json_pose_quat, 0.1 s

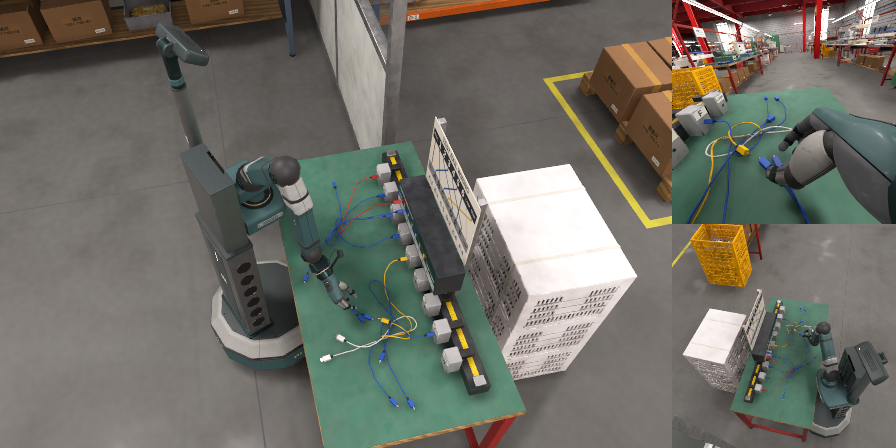R 141 -542 76, 56 -46 -69, -63 -77 0, 16, tips 15 25 125, 15 69 125, 6 44 74. Base. Camera -460 -1354 1874, 33 51 -80, 82 -57 -2
{"arm": {"position": [0.141, -0.542, 0.076], "rotation": [0.130, 0.865, -0.310, 0.372], "gripper": 0.016, "thumb": [0.015, 0.025, 0.125], "index": [0.015, 0.069, 0.125], "middle": [0.006, 0.044, 0.074]}, "base": [0.000, 0.000, 0.000]}

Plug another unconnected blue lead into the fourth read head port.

{"arm": {"position": [0.141, -0.542, 0.057], "rotation": [0.130, 0.865, -0.310, 0.373], "thumb": [0.015, 0.025, 0.124], "middle": [0.006, 0.043, 0.073]}}
